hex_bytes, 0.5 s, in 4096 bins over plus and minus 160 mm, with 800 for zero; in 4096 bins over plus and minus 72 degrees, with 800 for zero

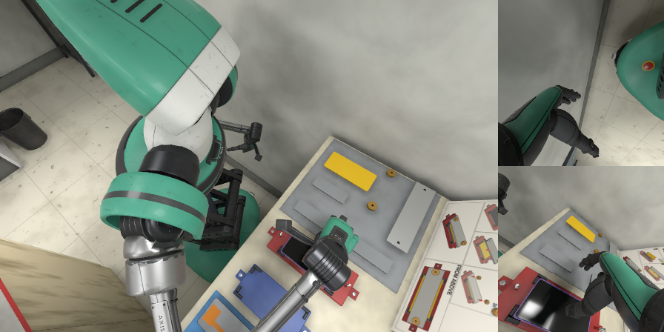R 171 640 153, 0 100 1, 64 -1 77, 82, tips 15 -2 124, 23 95 126, 6 95 125, -10 40 66, -21 39 60. L -94 969 665, -79 60 9, -57 -69 -44, 96, tips 15 12 123, 21 -106 124, 4 -106 125, -13 -107 122, -28 -104 102. Base. Camera 1574, -3 86 51, 100 4 0

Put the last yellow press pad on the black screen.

8FADEA80480080080024D800800800800800800800800800800800800800800800800800800800800800000800800800800800800800800800800800800800800800800800800
